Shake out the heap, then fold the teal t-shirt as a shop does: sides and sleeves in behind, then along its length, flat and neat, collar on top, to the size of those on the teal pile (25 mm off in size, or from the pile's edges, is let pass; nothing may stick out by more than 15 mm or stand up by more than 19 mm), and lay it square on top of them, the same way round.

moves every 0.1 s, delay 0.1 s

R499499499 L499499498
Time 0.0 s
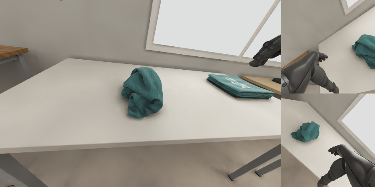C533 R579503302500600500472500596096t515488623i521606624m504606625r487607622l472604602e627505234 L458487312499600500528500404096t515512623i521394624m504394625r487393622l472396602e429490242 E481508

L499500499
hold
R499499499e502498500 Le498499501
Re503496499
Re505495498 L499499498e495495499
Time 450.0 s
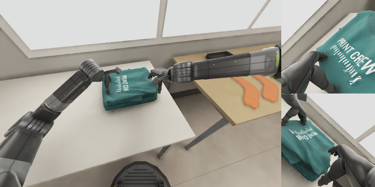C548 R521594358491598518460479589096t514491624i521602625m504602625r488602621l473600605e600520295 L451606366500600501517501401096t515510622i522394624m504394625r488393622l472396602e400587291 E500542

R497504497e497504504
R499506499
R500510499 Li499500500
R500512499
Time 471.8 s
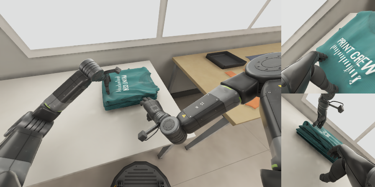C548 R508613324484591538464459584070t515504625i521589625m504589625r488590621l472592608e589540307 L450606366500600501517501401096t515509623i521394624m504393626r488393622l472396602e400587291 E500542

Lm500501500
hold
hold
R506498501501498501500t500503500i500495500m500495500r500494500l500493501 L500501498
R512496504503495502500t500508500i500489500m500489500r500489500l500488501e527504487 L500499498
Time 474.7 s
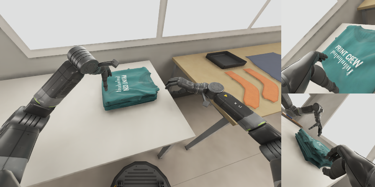C548 R546607360436572528434430529030t515525624i521569625m504569625r488570621l472572609e619589268 L455590359500600503502503400096t515512623i521394624m504393626r488393622l472396602e399581293 E500542

R504498514501495501500 L502496494500502500500e497496499
hold
hold
hold
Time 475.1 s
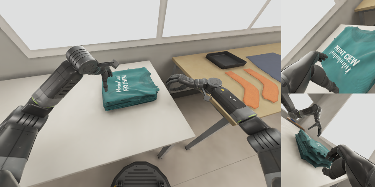C548 R547607365433570525434429524030t515525624i521569625m504569625r488570621l472572609e614590275 L456589357500600503499503400096t515512623i521394624m504393626r488393622l472396602e398580293 E500542

R500499499500500500500
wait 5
R499498499
hold
hold
hold
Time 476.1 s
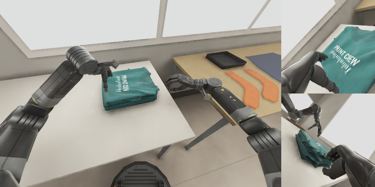C548 R547606365433570524434429524030t515525624i521569625m504569625r488570621l472572609e614590275 L456589357500600503500503400096t515512623i521394624m504393626r488393622l472396602e398580293 E500542

R497495497499500498500t500496500i500504500m500504500r500504500l500504500
R495491496499499496500t500490500i500510500m500509500r500510500l500508500
R492486495498499494500t500485500i500515500m500514500r500513500l500514500
R490483494497499492500t500483500i500516500m500516500r500514500l501513500
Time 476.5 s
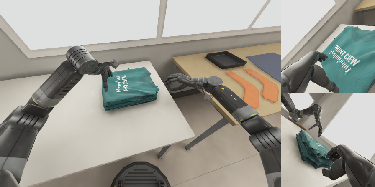C548 R546605364435572523432431525037t515521624i521573625m504573625r488574621l472576609e615589276 L456589357500600503500503400096t515512623i521394624m504393626r488393622l472396602e398580293 E500542

R487481492497499490500r500512500l501509500
R485482492497499489500
R485486491497499489500l500502499
R484488491496499489500
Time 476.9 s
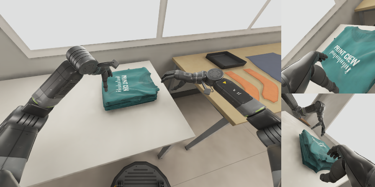C548 R542599362444581519424441526069t514505624i521589625m504589625r488589622l473589609e617581278 L456589357500600503500503400096t515512623i521394624m504393626r488393622l472396602e398580293 E500542

R482492491496499489500l499503499
R481495490496498489500
R480498489497498490500
R480499490497499490500
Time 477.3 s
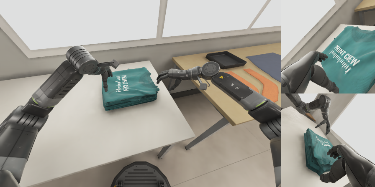C548 R535597357459590513414457528070t514504624i521589625m504589625r488590621l473589609e617574282 L456589357500600503500503400096t515512623i521394624m504393626r488393622l472396602e398580293 E500542

R480502490497499491500
R480503490498499491500
R484504491498499493500
R488503494499500495500
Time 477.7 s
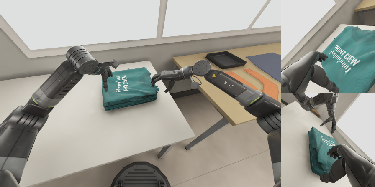C548 R528598354470595509409469528070t514504624i521589625m504589625r488590621l473589609e615570286 L456589357500600503500503400096t515512623i521394624m504393626r488393622l472396602e398580293 E500542

R494504497
R497505498500500499500
R499507498
R500509498
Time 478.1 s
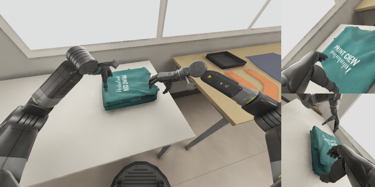C548 R525600353474596508408472528070t514504624i521589625m504589625r488590621l473589609e613570288 L456589357500600503500503400096t515512623i521394624m504393626r488393622l472396602e398580293 E500542

R499510499
R499510499
R499510499
R499511499
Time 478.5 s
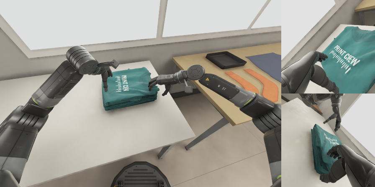C548 R525605353474596508408472528070t514504624i521589625m504589625r488590621l473589609e613572288 L456589357500600503500503400096t515512623i521394624m504393626r488393622l472396602e398580293 E500542

R499509499
R499506499
hold
hold
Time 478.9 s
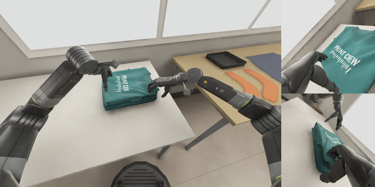C548 R525608353474596508408472528070t514504624i521589625m504589625r488590621l473589609e613573287 L456589357500600503500503400096t515512623i521394624m504393626r488393622l472396602e398580293 E500542

R501500499
R503500499
R504499500
R504499500
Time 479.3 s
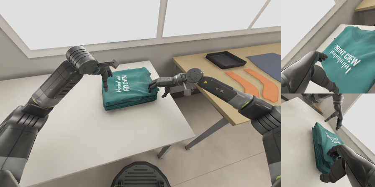C548 R526608353474596508408472528071t514504624i521589625m504590625r488590621l473589609e613573287 L456589357500600503500503400096t515512623i521394624m504393626r488393622l472396602e398580293 E500542

R504499500
R504499500
R504499500
R504499500
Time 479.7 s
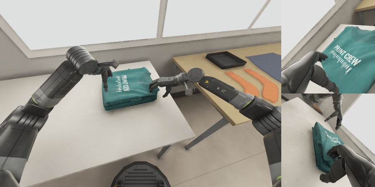C548 R527608353473596508408472528071t514504624i521589625m504590625r488590621l473589609e613573287 L456589357500600503500503400096t515512623i521394624m504393626r488393622l472396602e398580293 E500542

Rm500498500
hold
hold
R500501499 L500501497
R500502499 L501503494
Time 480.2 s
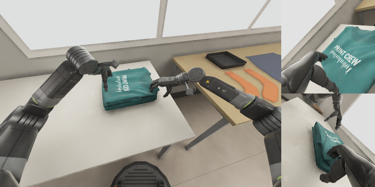C548 R528608353474596508408472528071t514504624i521589625m504590625r488590621l473589609e614573286 L456589357500600503500503400096t515512623i521394624m504393626r488393622l472396602e398580293 E500542

R501502499 L501505491
R502501499 L502507489
R503500500 L502508488
R504500500 L503509489
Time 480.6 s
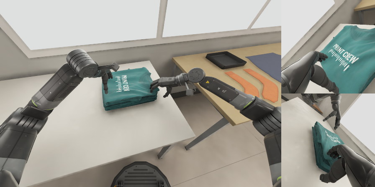C548 R528609353473596508408472528071t514504624i521590625m504590625r488590621l473589609e614574286 L456591355500600503500503400096t515512623i521394624m504393626r488393622l472396602e397582292 E500542

R504500500m500497499 L502507490
R504500500 L502505493
R502496500m500497500 L501504495
R501491499m500497500 L500504498
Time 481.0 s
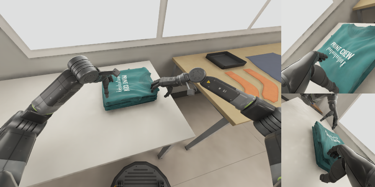C548 R529609354473596508408472528071t514504624i521590625m504590625r488590621l473590609e614574286 L457594351500600503499503400096t515512623i521394624m504393626r488393622l472396602e396584290 E500542

R500483499 L499505499
R500479499m500499500 L498506499
R502482500501500503500m500501501 L498508498
R506488501501501506500m500502501 L498508498
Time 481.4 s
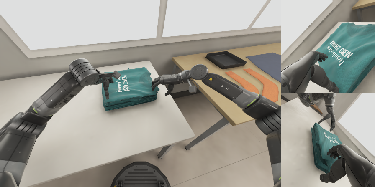C548 R530604353474596508408472528069t514504624i521589625m504587625r488590621l473590609e614571286 L457597351500600503500503400096t515512623i521394624m504393626r488393622l472396602e396585289 E500542

R511492503502501507500m500502500 L499509498
R515494504503501507500 L499508498
R516497505503501507500 L499508498
R515499505502501508500 L498508499
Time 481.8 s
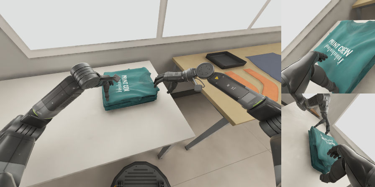C548 R533600355466593511411464528071t514504624i521589625m504589625r488590621l473590609e617573283 L456601350500600503499503400096t515512623i521394624m504393626r488393622l472396602e395587287 E500542

R514500505502501508500 L498508499
R513502505502501507500 L498508499
R512503505503501507500 L499507498
R512504505503501507500 L499505499t499501500
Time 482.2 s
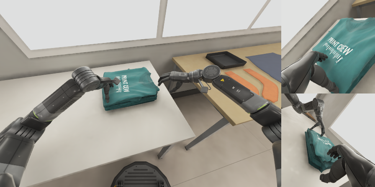C548 R539600357456589514416454528071t514504624i521589625m504590625r488590621l473590609e618576279 L456604350500600503499503400096t516512623i521394624m504393626r488393622l472396602e394588285 E500542

R513506506503502507500 L499502499
R512508506502502507500
R510508505502501506500
R506506503502500505500
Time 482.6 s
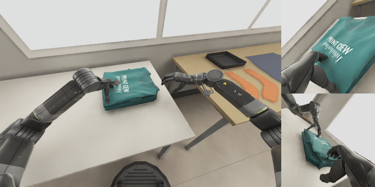C548 R544603360448583519422445528071t514504624i521589625m504590625r488590621l473590609e618580277 L456605350500600503500503400096t516513623i521394624m504393626r488393622l472396602e394589285 E500542

R503502502 Lt498499500
R501501500
hold
hold
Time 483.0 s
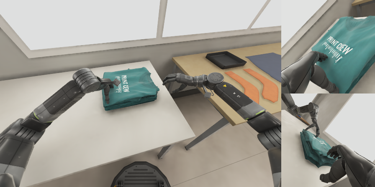C548 R545604361444581520424441527071t514504624i521589625m504590625r488590621l473590609e618583276 L456605350500600503500503400096t515513623i521394624m504393626r488393622l472396602e394589285 E500542

Lt498498500
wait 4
Lt499497501
hold
Lt499496501
Lt499495501
hold
hold
hold
L499495500
L499489500
L499480501
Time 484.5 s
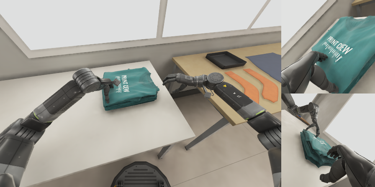C548 R546604361445581520424441527071t514504624i521589625m504590625r488590621l473590609e618583276 L456605350500600503500503400096t515509623i521394624m504393626r488393622l472396602e394588285 E500542

L499476502501499500500t499500500
L495477508t500503500
L491482514501498500500t501504500
L488487520501498500500
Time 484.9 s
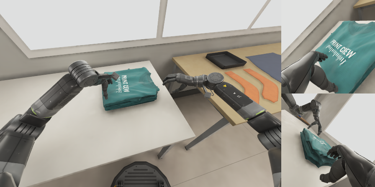C548 R545604361444581520424441527071t514504624i521589625m504590625r488590621l473590609e618583276 L455597352500600504501504400096t514509623i521394624m504393626r488393622l472396602e395585288 E500542

L488491522501498499500t501501500
L488494523501498500500
L488495522501498500500
L488497523501498500500
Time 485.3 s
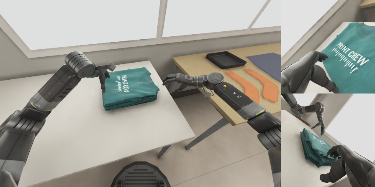C548 R546604361445581520424441527071t514504624i521589625m504590625r488590621l473590609e618583276 L450593360500600504503504400096t515512623i521394624m504393626r488393622l472396602e396582290 E500542

L488498523501498500500
L488501524501498500500
L489502524
L490503524500498500500e505494507
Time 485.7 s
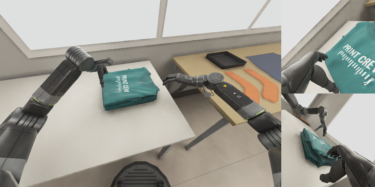C548 R546604361445581520424441527071t514504624i521589625m504590625r488590621l473590609e618583276 L446593370500600505506505400096t515512623i521394624m504393626r488393622l472396602e398581292 E500542

L490504522
L492504518
L494503513501499500500
L497501507
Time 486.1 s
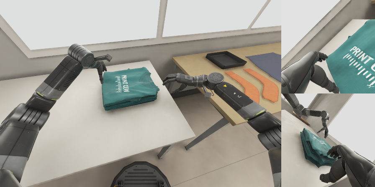C548 R546604361445581520424441527071t514504624i521589625m504590625r488590621l473590609e618583275 L442595379500600504508504400096t515512623i521394624m504393626r488393622l472396602e400579295 E500542

hold
hold
hold
L500501499
L500503501
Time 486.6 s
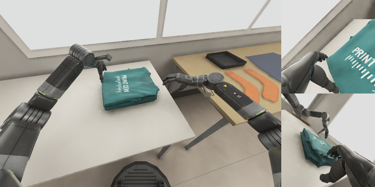C548 R546604361445581520424441527071t514504624i521589625m504590625r488590621l473590609e618583275 L441595381500600505508505400096t515512623i521394624m504393626r488393622l472396602e401579295 E500542

L501505502
L501507502
L501508501
L501509501
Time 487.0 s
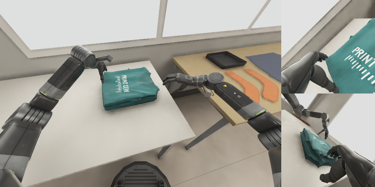C548 R546604361445581520424441527071t514504624i521589625m504590625r488590621l473590609e618583275 L442597382500600505509505401096t515512623i521394624m504393626r488393622l472396602e401580295 E500542

L501508500
L500508499
L499508498
L498509497
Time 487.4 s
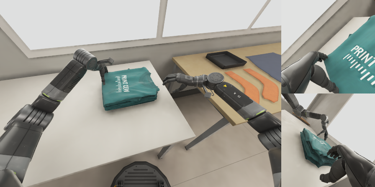C548 R545604361445581520424441527071t514504624i521589625m504590625r488590621l473590609e618583275 L442601383500600505508505400096t515512623i521394624m504393626r488393622l472396602e401581295 E500542

L498509497
L499508496
L499506496
L498504497
